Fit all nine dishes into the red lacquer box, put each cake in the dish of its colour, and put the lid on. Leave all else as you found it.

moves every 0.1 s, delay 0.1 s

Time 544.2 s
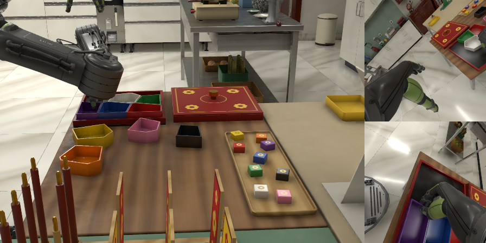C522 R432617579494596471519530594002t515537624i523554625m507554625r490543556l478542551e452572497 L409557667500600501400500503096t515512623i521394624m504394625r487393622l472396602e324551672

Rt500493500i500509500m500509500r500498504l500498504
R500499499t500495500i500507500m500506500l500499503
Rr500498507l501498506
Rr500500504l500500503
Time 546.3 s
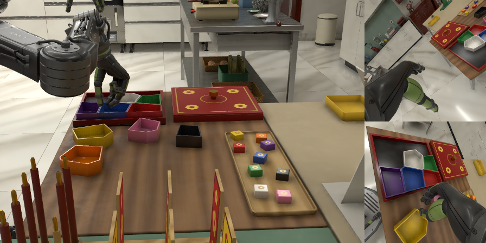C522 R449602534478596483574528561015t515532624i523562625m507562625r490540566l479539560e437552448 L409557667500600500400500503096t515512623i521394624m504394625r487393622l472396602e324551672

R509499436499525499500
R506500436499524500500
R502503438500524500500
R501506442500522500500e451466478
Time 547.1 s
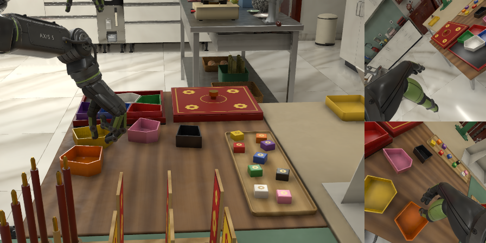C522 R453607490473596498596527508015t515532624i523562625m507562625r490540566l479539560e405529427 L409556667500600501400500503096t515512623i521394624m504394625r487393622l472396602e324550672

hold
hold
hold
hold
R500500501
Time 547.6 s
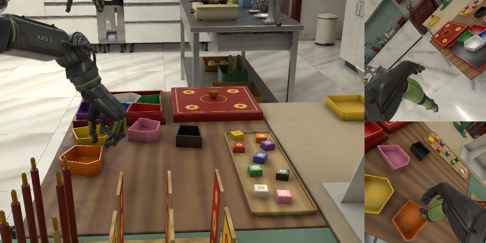C522 R453607490473596498596527507015t515532624i523562625m507562625r490540566l479539560e405529427 L409557667500600501400500503096t515512623i521394624m504394625r487393622l472396602e324550672

R500500502
hold
hold
hold
R498506499
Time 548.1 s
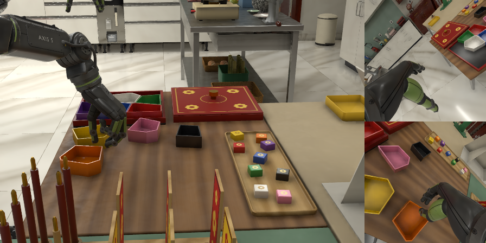C522 R453608491473596498596527507015t515532624i523562625m507562625r490540566l479539560e406529427 L409557667500600501400500503096t515512623i521394624m504394625r487393622l472396602e324550672

R496514499
R497519499
R499519500
R500514500
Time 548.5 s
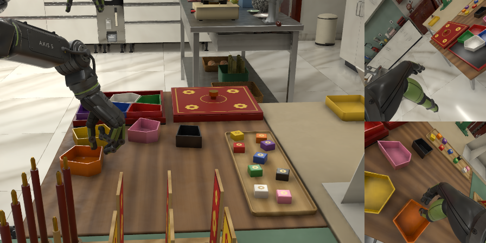C522 R452614490473596498596528508015t515532624i523562625m507562625r490540566l479539560e408530428 L409557667500600501400500503096t515512623i521394624m504394625r487393622l472396602e324550672

R499508500
R499503501
hold
R500499500
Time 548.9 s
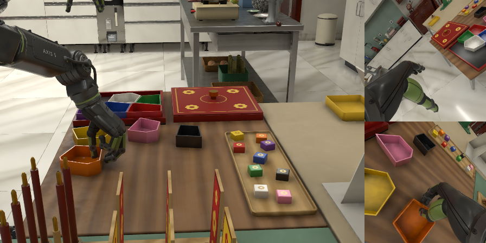C522 R452618490473596498596527508015t515532624i523562625m507562625r490540566l479539560e409531428 L409557667500600501400500503096t515512623i521394624m504394625r487393622l472396602e324550672

Rt500505500i501496500m500495500
hold
Rt500505500i500496500
Rt500505500i500495500m500495500
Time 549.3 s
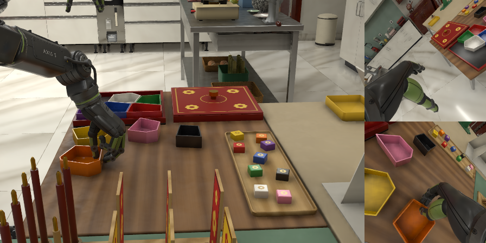C522 R452617490473596498596527507007t515536624i524559625m507557625r490540566l479539560e409531428 L409557667500600501400500503096t515512623i521394624m504394625r487393622l472396602e324550672

Rt500504500m500495500
Rt500504500i500495500m500495500
Rt500500499i500495500m499500500
Rt500504499i499499500m499498499
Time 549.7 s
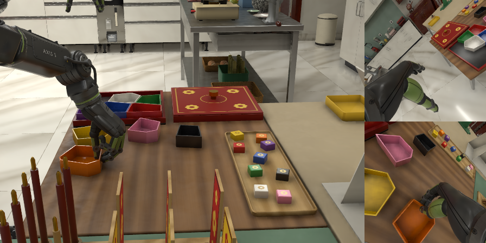C522 R452617490473596498596527508001t515538625i524554626m507554626r490540566l479539560e409531428 L409557667500600501400500503096t515512623i521394624m504394625r487393622l472396602e324550672

Rt501512496i499497498m499495497r500500498l500501498
Rt502519494i498494497m499492496r500500497l501500497
Rt502519493i498493497m500491496
Rr500500497l501501497
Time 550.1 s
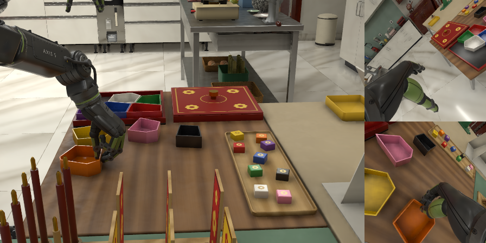C522 R452617490473596498596527508000t515540624i524554625m506554625r490540564l479539557e409531428 L409557667500600501400500503096t515512623i521394624m504394625r487393622l472396602e324550672

Rt502517493i498492497r500500497l501501497
hold
Rr500500497l500500498
hold
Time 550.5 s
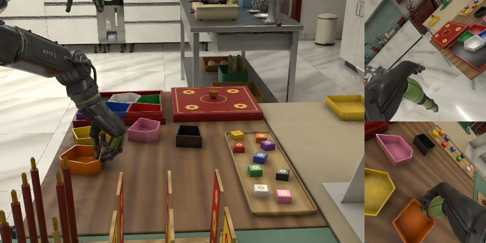C522 R452617490473596498596527508000t515540624i523554625m507554625r491540561l479540554e409531428 L409557667500600501400500503096t515512623i521394624m504394625r487393622l472396602e324550672

Ri499493497r500500497l500500498
hold
hold
R499488500500499500500r499501499l500501499
R500475501
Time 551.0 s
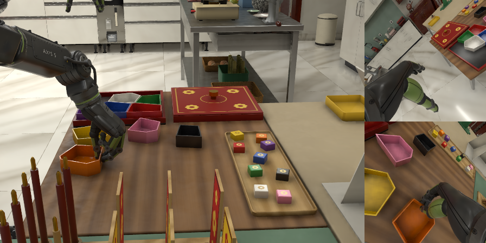C522 R452617490473596498596527508000t515540624i524554625m507554625r491540558l479540552e409530428 L409557667500600501400500503096t515512623i521394624m504394625r487393622l472396602e324550672

R500466504500498500500
R499465511500496500500r500501499l500501499
R499472530500488500500
R499481550500480500500
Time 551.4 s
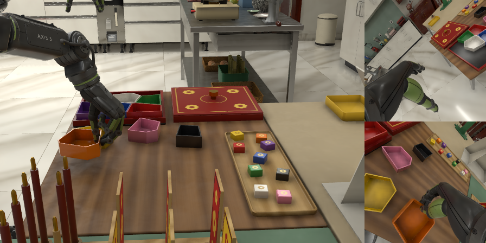C522 R452604494474596497596527513000t515540624i524554625m507554625r490541557l478541551e408530428 L409556667500600501400500503096t515512623i521394624m504394625r487393622l472396602e324550672

R497490561500475500500m498491495r500502499
R496496564500474500500
R494499564500474500500
R492499564500473500500
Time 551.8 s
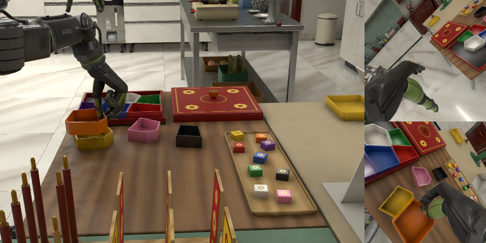C522 R451600519477596487584527547000t515540624i524554625m506553625r490543556l478542551e431548441 L410557667500600501400500503096t515512623i521394624m504394625r487393622l472396602e324550672

R489498564500473500500e546533556
R487498564501473500500e539526559
R485498563501472500500e532522561
R483499562501472500500e526517563
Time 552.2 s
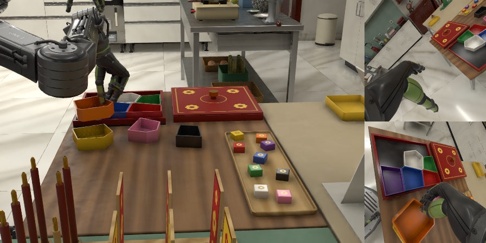C522 R446600547483596479559527576000t515540624i524554625m506553625r490543556l478542551e448560466 L410557667500600501400500503096t515512623i521394624m504394625r487393622l472396602e324550672

R482499561501471499500
R480499560501471500500
R479499559500471500500
R478499558501471500500
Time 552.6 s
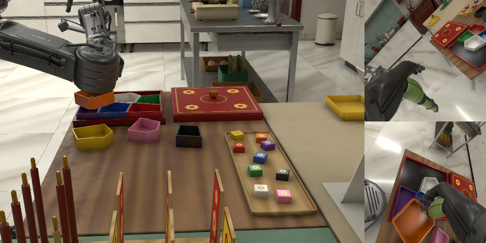C522 R439600573494596474521527594000t515540624i524554625m506553625r490543556l478542551e454565495 L409557667500600501400500503096t515512623i521394624m504394625r487393622l472396602e324550672

R478500555501471500500
R478502550501473500500
R483506539501479500500
R488510526501485500500
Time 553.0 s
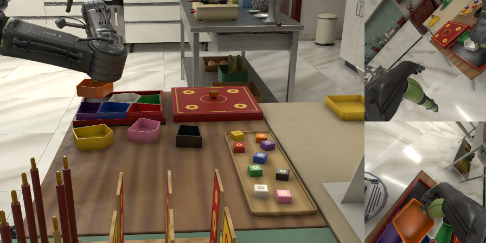C522 R430601597505596474482527595000t515540624i524554625m506553625r490543556l478542551e452566518 L409557667500600501400500503096t515512623i521394624m504394625r487393622l472396602e324550672

R494507512501492500500
hold
hold
R500499498
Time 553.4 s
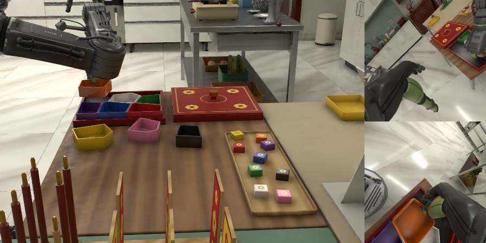C522 R428604602508597475472526592000t515540624i524554625m506553625r490543556l478542551e451567521 L409557667500600501400500503096t515512623i521394624m504394625r487393622l472396602e324550672

hold
R500499499
R500499498
R500499497
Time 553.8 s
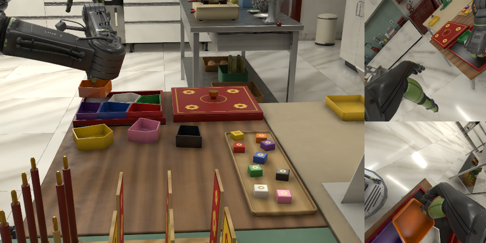C522 R428604602508597475472526593000t515540624i524554625m506553625r490543556l478542551e451567521 L409557667500600500400500503096t515512623i521394624m504394625r487393622l472396602e324550672

Rt500517493m499492496
hold
R500498499
hold
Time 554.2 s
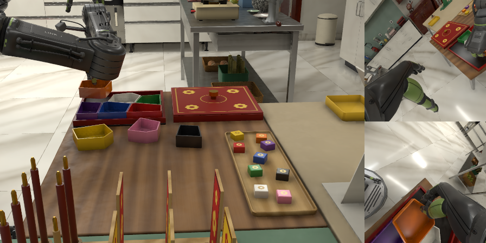C522 R428604601508597475472526593000t515540624i524554625m505553625r490543556l478542551e451567520 L409557667500600500400500503096t515512623i521394624m504394625r487393622l472396602e324550672

R500500500499500500500
R500503500497499499500
R500505500497499499500
R500505500498500499500
R500506499
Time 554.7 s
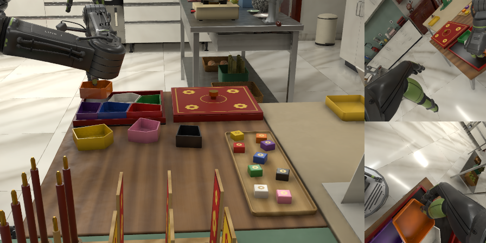C522 R428606602509596472472529591000t514540624i524554625m505553625r490543556l478542551e451567522 L409557667500600500400500503096t515512623i521394624m504394625r487393622l472396602e324550672

R500506499
R500506500
R501505502
R502505502
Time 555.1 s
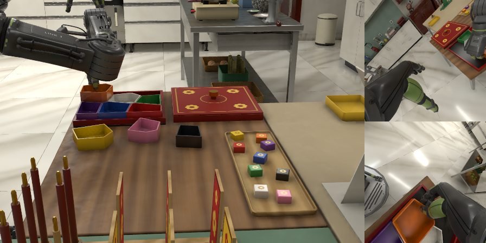C522 R428609602509595472472530591000t514540624i524554625m505553625r490543556l478542551e450568523 L409557667500600501400500503096t515512623i521394624m504394625r487393622l472396602e324550672

R501505501
R500506499
R500508498
R500509497
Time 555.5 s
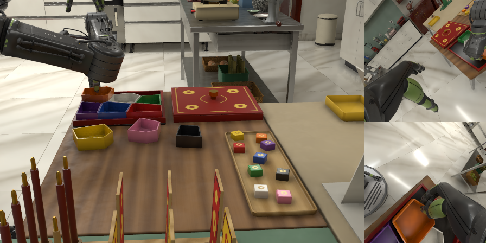C522 R429613603509595472472530591000t514540624i524554625m505553625r490543556l478542551e450570522 L409557667500600500400500503096t515512623i521394624m504394625r487393622l472396602e324550672

R500508495
R500505494
R500502496
R500500498t500509497i499497499m500496498
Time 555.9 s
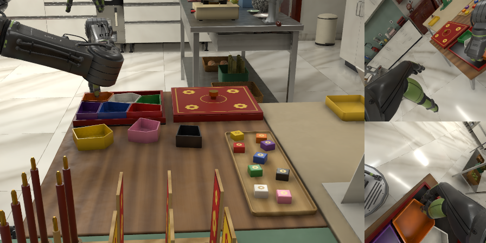C522 R429616601509595472472530591000t514540624i524554625m505553625r490543556l478542551e449572521 L409557667500600501400500503096t515512623i521394624m504394625r487393622l472396602e324550672

Rt500501500i500499500m500499500
Rt500498500i500502500m500502500
Rt500496500i500504500m500504500
Rt500493500i500508500m500508500r500499502l500499501
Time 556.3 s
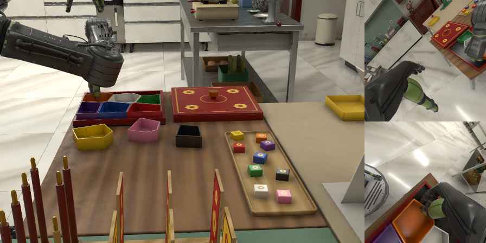C522 R429616601509595472472530591003t515537625i524556625m505555625r490543556l478542551e449572521 L409557667500600501400500503096t515512623i521394624m504394625r487393622l472396602e324550672

Rt500493499r500497503l501497503
R499499499t500496500i500504500m501505500r500498506l500498505
Rr500499504
Rr500500503l500500502
